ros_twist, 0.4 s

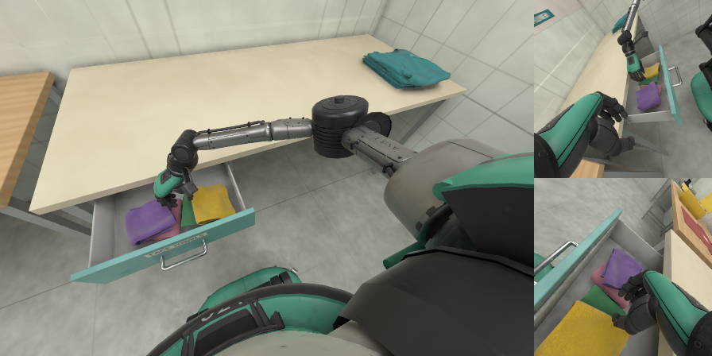R 457 93 747, 0 -11 -99, 4 99 -11, 32, tips 15 23 124, 21 70 125, 4 71 125, -13 71 121, -27 73 109. L 398 445 942, 4 -10 -99, -46 88 -10, 37, tips 15 -21 125, 21 -72 125, 4 -73 126, -12 -72 121, -27 -75 109. Base. Head -23 49. Camera 132 -30 1265, 49 -26 -83, -39 -92 6

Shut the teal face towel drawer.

right_twist: {linear: {x: -0.006, y: 0.003, z: 0.103}, angular: {x: 0.09, y: 0.00, z: 0.00}}
right_gripper: {position: 0.033}
right_thumb: {thumb_x: 0.000, thumb_y: 0.000, thumb_z: 0.000}
right_index: {index_x: 0.000, index_y: 0.000, index_z: 0.000}
right_middle: {middle_x: 0.000, middle_y: 0.000, middle_z: 0.000}
right_ring: {ring_x: 0.000, ring_y: 0.000, ring_z: 0.000}
right_little: {little_x: 0.000, little_y: 0.000, little_z: 0.000}
left_twist: {linear: {x: 0.000, y: 0.000, z: 0.000}, angular: {x: 0.00, y: 0.00, z: 0.00}}
left_gripper: {position: 0.037}
left_thumb: {thumb_x: 0.000, thumb_y: 0.000, thumb_z: 0.000}
left_index: {index_x: 0.000, index_y: 0.000, index_z: 0.000}
left_middle: {middle_x: 0.000, middle_y: 0.000, middle_z: 0.000}
left_ring: {ring_x: 0.000, ring_y: 0.000, ring_z: 0.000}
left_little: {little_x: 0.000, little_y: 0.000, little_z: 0.000}
cmd_vel: {linear: {x: 0.000, y: 0.000}, angular: {z: 0.000}}
head: {pan: 0.00, tilt: 0.00}
